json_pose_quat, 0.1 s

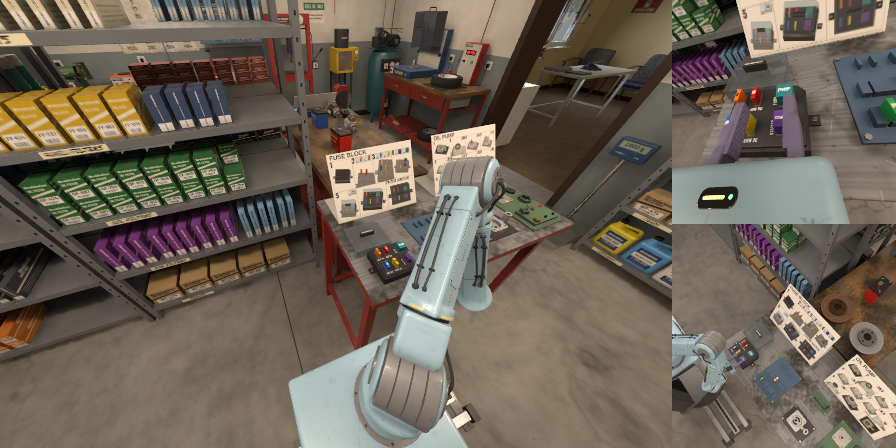R 358 -296 995, 99 7 -12, 7 -100 -1, 39. Base. Camera 16 154 1582, 67 -27 -69, -38 -93 0
{"arm": {"position": [0.358, -0.296, 0.995], "rotation": [0.025, -0.749, -0.024, -0.662], "gripper": 0.039}, "base": [0.000, 0.000, 0.000]}

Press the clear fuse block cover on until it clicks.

{"arm": {"position": [0.364, -0.279, 1.033], "rotation": [0.096, -0.758, -0.113, -0.635], "gripper": 0.028}}
